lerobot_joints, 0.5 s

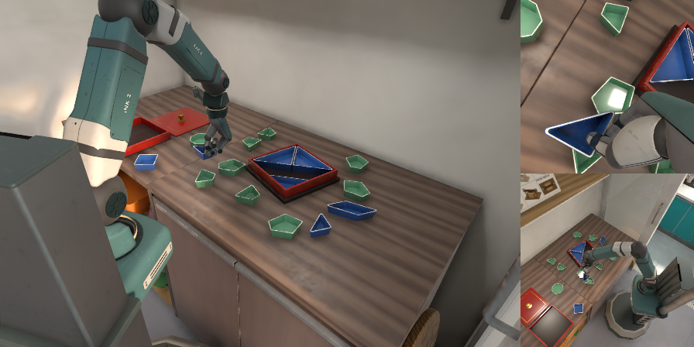R joints 8 26 107 47 38, 511 -31 103, -42 44 -80, 55 -58 -60, 0, tips 34 52 119, 20 51 123, 5 41 65. Torso joints 543. Base. Camera -333 -409 640, 81 20 -56, 25 -97 1
{"j1.pos": 8.1, "j2.pos": 25.9, "j3.pos": 106.8, "j4.pos": 47.5, "j5.pos": 38.3, "grip.pos": 0, "thumb_x.pos": 33.6, "thumb_y.pos": 52.2, "thumb_z.pos": 119.0, "index_x.pos": 19.7, "index_y.pos": 50.6, "index_z.pos": 122.5, "middle_x.pos": 5.3, "middle_y.pos": 41.2, "middle_z.pos": 65.1, "t1.pos": 543.4, "forward.pos": 0.0, "left.pos": 0.0, "turn_left.pos": 0.0}

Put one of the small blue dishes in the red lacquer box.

{"j1.pos": 21.6, "j2.pos": 29.3, "j3.pos": 101.0, "j4.pos": 50.4, "j5.pos": 85.3, "grip.pos": 0, "thumb_x.pos": 25.9, "thumb_y.pos": 58.8, "thumb_z.pos": 116.4, "index_x.pos": 19.9, "index_y.pos": 48.1, "index_z.pos": 120.8, "middle_x.pos": 5.4, "middle_y.pos": 41.7, "middle_z.pos": 65.5, "t1.pos": 543.5, "forward.pos": 0.0, "left.pos": 0.0, "turn_left.pos": 0.0}
